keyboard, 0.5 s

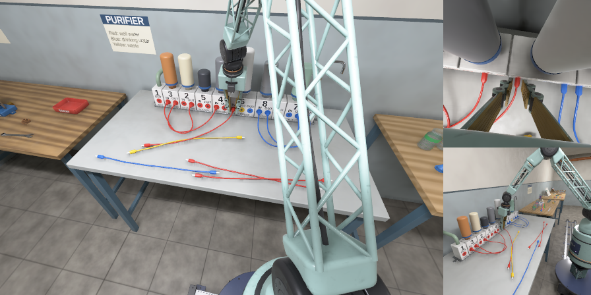R 62 587 892, 5 97 25, 98 0 -19, 27. Base. Head -24 45. Camera 651, 0 70 71, 100 0 0

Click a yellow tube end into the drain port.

> a1 r55 s41 e13
